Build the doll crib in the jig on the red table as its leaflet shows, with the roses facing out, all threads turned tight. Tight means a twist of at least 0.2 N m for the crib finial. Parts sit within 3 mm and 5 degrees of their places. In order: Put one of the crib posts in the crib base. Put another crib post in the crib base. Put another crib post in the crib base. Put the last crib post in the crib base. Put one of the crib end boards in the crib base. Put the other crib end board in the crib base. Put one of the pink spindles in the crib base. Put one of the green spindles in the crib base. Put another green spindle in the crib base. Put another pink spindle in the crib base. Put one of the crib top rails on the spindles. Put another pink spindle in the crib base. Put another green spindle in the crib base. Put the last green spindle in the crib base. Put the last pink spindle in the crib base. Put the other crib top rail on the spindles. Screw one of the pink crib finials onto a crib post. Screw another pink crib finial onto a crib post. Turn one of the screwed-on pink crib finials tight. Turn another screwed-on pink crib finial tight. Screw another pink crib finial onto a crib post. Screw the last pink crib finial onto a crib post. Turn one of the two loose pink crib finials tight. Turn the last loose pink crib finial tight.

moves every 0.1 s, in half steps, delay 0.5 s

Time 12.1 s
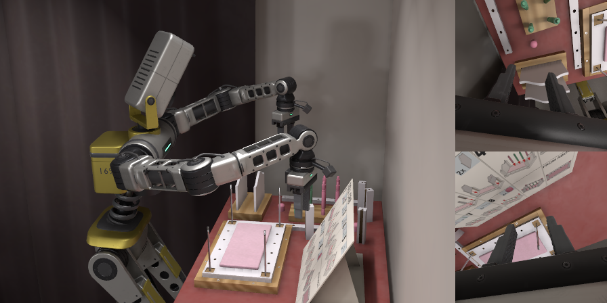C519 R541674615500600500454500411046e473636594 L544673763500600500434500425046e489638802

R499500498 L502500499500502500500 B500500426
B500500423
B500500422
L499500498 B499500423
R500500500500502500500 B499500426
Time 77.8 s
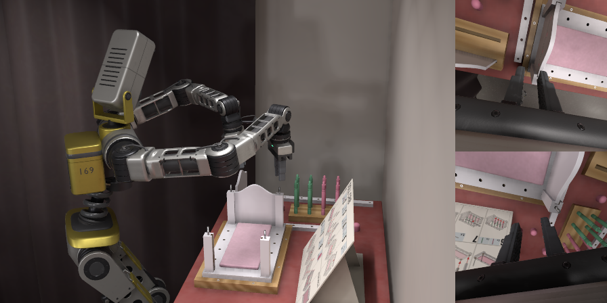C519 R532680700502600508469493595030e490642640 L499676728517598496480499402021e448624792

R462520595505462493500 L416462571503500513500e437490558
R463520596505462493500 L428468560502500512500e443492548
R462520595506462492500 L448478544502500509500
R460520596505462491500 L471488524
R462520595505464491500 L489496509
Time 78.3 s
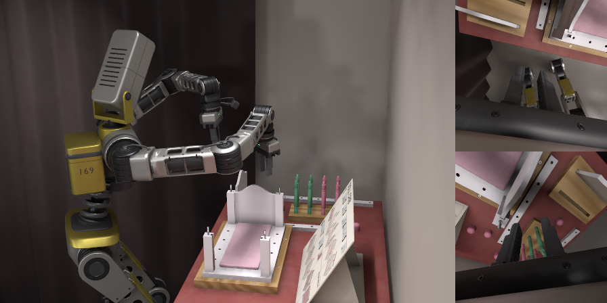C519 R521686726503599513437491577030e492645655 L477664746507600498481499402021e434619810

R462520595505464491500
R464520590505464491500
R471516577504470492500
R480510554503480495500
R488506529502488496500 L500500500
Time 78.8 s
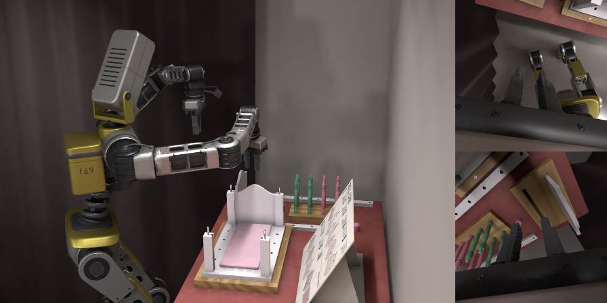C519 R510691752504598519414494550030e490647674 L462658758500600499480499402021e424618818

R495502509
R500500503
hold
hold
R501512502
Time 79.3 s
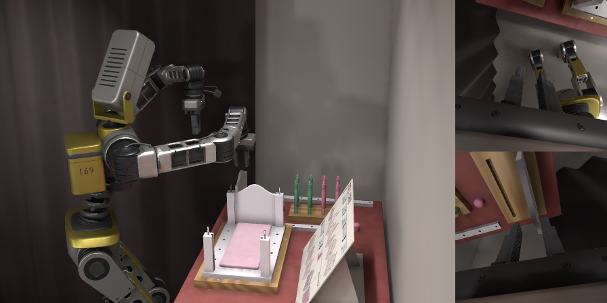C519 R503695771505597523403499526030e486648688 L462658758500600499480499402021e424618817

R504528502
R503550500
R502566499
R500574500
R500572500
R500558500
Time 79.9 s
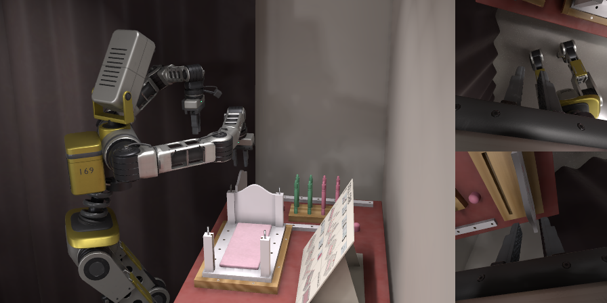C519 R503697772506597523403500525030e485650689 L462658758500600499480499402021e424618818

R500538500
R500518500
hold
hold
R500500500500500500470
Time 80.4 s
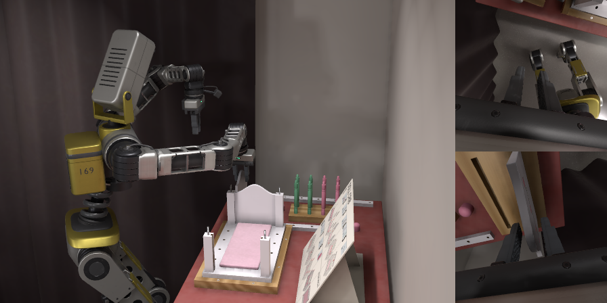C519 R503715772506597523403500525030e485659689 L462658758500600499480499402021e424618818

hold
hold
hold
R500498500
R500484500
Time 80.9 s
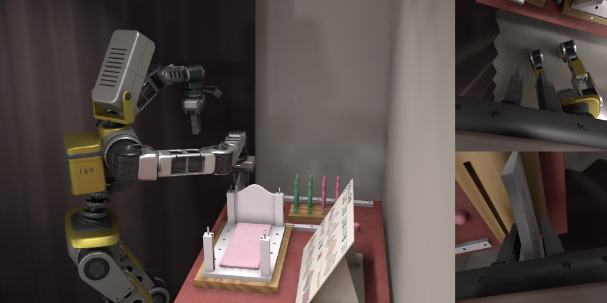C519 R503718772506597523403500525025e484660689 L462658758500600499480499402021e424618818

R502466499500498500500
R507446486499492498500
R514432470496482498500
R521430456493472495500
R524436448492468494500
R525444443491466495500
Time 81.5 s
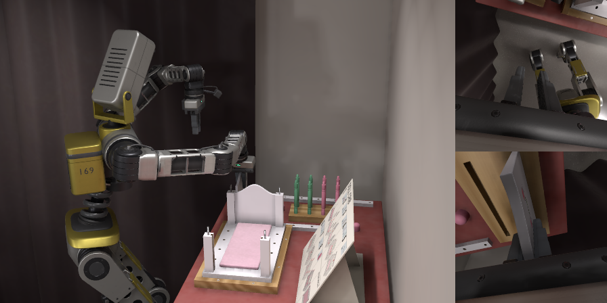C519 R503716772506597523403500525009e485658689 L462658758500600499480499402021e424618818

R526446441490466498500
R528448443490466498500
R526448444492464496500
R525450445492464496500
R526450444492466496500
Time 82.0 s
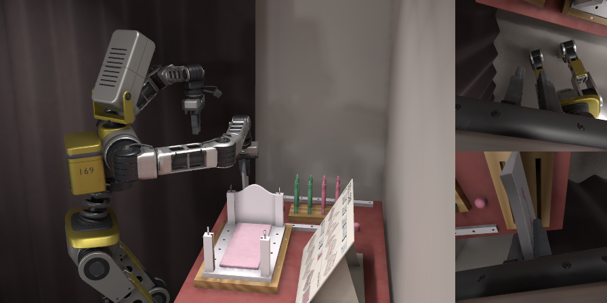C519 R508699762505598519400504503009e489649680 L462658758500600499480499402021e424618818

R526450444490466498500
R526450444490464498500
R526450444492464499500
R528452443492466499500
R526452444493464498500
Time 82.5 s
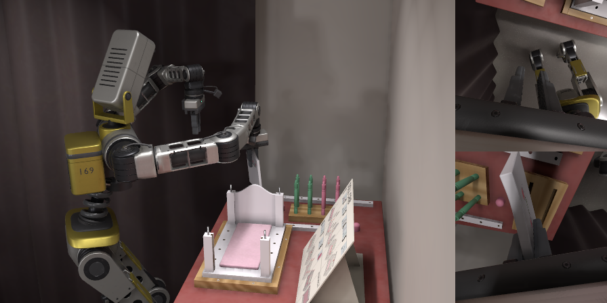C519 R515686747503599513405506471009e491642671 L462658758500600499480499402021e424618818

R526452444493464501500
R525452445493466501500
R524456448493468501500e492470484
R519468461494474500500e493470488
R512478474496484501500e493478495
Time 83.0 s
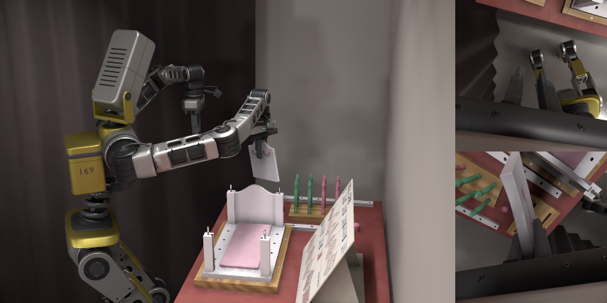C519 R522673732501600506419504441009e491635665 L462658758500600499480499402021e424618818

R505488488498492501500e496488498
hold
hold
hold
B501500497
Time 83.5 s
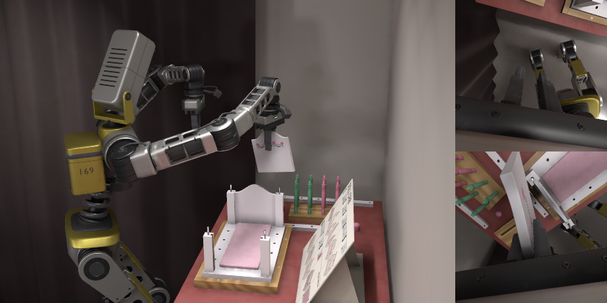C519 R528662719500600501439500421009e489628662 L462658758500600499480499402021e424618818

B503500489
B505500478
B508500466
R500500497 B511499454
L502500499 B514499445
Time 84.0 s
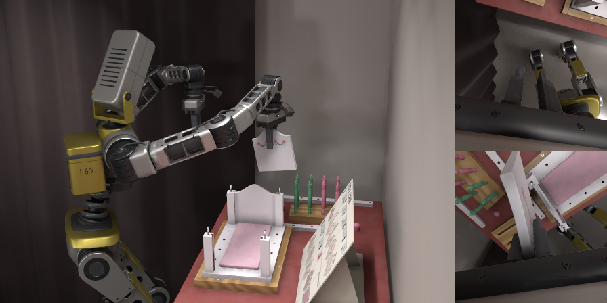C519 R528661718499600500440500420009e489628662 L463658758500600499480499402021e424618817

B516499437
R500500497 B518499430
B519499425
L500500497 B520499422
B520499421
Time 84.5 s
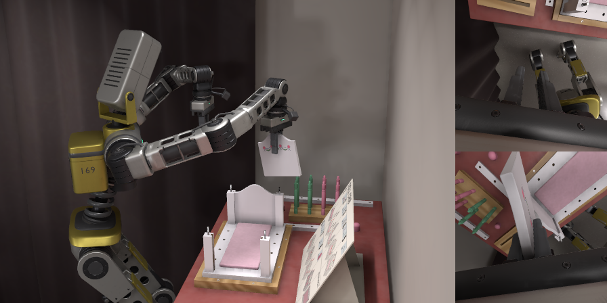C519 R533661699499600500430500429009e486628649 L474658748500600499467499406021e444618813

B519498422
B519498424
B518499429
B516499435
L500500503 B514499443
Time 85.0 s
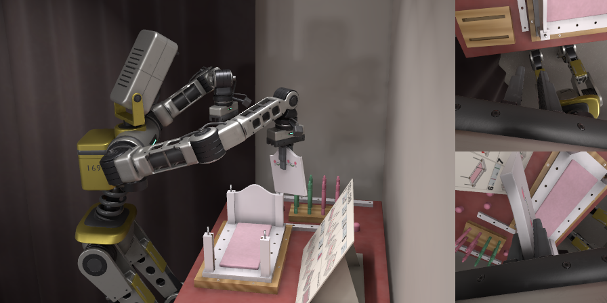C519 R536661661499600501413500451009e477628626 L492658725500600499442499418021e482618795

R498498501 B512499452
B509500463
R503498503 B506500474
B503500486
R500498503 L500500503
